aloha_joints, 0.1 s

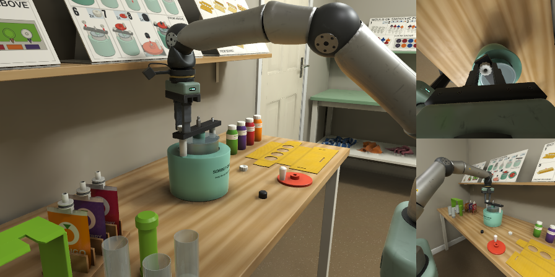R joints -39 45 -47 64 32 83 113, 643 165 210, 0 0 -100, 90 -43 0, 29. Torso joints 407. Camera 102 858 424, 53 -80 -27, -83 -55 0
[-0.681, 0.788, -0.818, 1.118, 0.552, 1.441, 1.969, 0.26, 0.407]

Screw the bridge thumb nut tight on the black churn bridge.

[-0.671, 0.781, -0.794, 1.117, 0.535, 1.436, 1.877, 0.16, 0.407]
